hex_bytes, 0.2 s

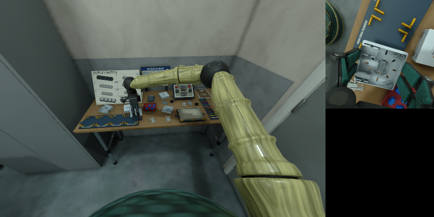R -207 557 624, -1 100 -1, -23 1 97, 85. Base. Camera 1435, 0 65 76, 100 0 0

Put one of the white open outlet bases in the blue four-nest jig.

95F7B98C88007F9950537800800800
